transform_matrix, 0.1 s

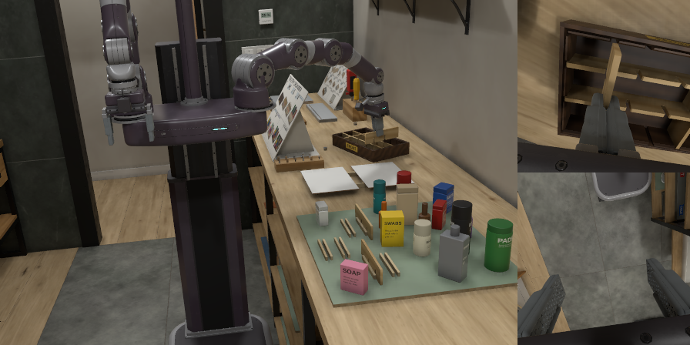R 305 -165 317, 0 0 -100, 0 100 0, 94. L -255 688 93, -4 12 -99, -94 -33 -1, 5. Base. Camera 1732 36 705, -94 8 -34, 11 99 -7
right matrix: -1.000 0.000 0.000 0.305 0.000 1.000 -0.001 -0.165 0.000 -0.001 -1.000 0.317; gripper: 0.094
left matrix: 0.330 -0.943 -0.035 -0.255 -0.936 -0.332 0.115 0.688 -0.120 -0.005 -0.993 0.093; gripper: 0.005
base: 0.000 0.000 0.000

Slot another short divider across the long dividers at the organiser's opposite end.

right matrix: -1.000 0.000 0.001 0.305 0.000 1.000 -0.001 -0.165 -0.001 -0.001 -1.000 0.317
left matrix: 0.338 -0.940 -0.038 -0.254 -0.934 -0.340 0.107 0.687 -0.113 0.000 -0.994 0.074; gripper: 0.000
